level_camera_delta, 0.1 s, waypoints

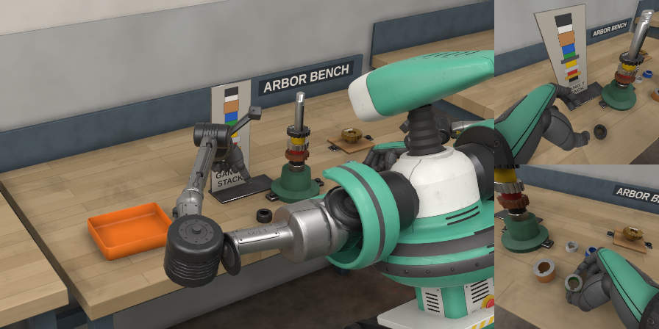R 338 941 1694, -40 87 -29, -58 0 81, 18, tips 14 23 124, 15 68 125, 7 45 63, -10 43 55, -22 42 51. L 6 823 1511, 46 87 19, 37 1 -93, 51, tips 15 -14 124, 24 -79 125, 6 -79 125, -10 -40 66, -21 -39 59. Base. Camera 957, 1 47 88, 100 -2 0

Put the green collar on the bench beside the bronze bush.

R500503500500501500505t500496500i500503500m500499501r500499500l501499500 L501501500499499501499t500499500i500500500m500500500r500500500l500500500 B500500500
